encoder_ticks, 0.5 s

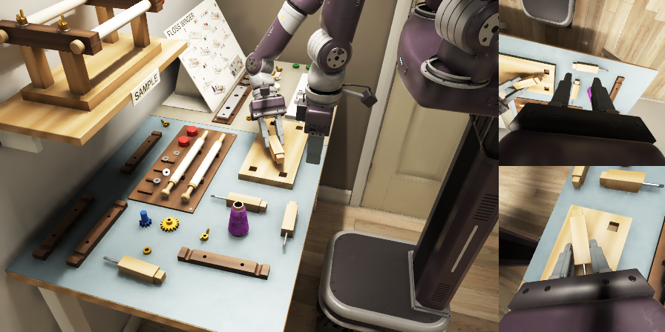R joints -21 81 14 54 -126 -55 -136, 435 116 59, -35 58 -74, 89 46 -6, 31. L joints 28 21 28 121 -1 10 -27, 310 322 200, 0 0 -100, -1 100 0, 38. Torso joints 824. Base. Camera 278 1011 700, 19 -76 -63, -97 -25 1
1806,2969,2208,2657,616,1421,496,31,2367,2288,2372,3422,2042,2157,1740,38,824,0,0,2048

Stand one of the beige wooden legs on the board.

1869,2841,2251,2848,723,1443,885,0,2367,2288,2372,3422,2042,2156,1740,38,824,0,0,2048
